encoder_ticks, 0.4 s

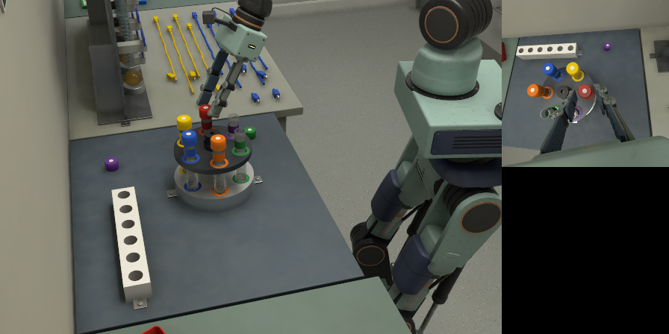R joints 47 25 39 127 19 11 -60, 519 -19 183, 44 23 -87, 47 -88 0, 41. Torso joints 421. Camera 463 1125 853, -2 -80 -59, -100 3 -1
2584,2335,2494,3490,2267,2173,1364,41,421

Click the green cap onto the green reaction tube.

2582,2317,2492,3487,2268,2192,1371,47,421
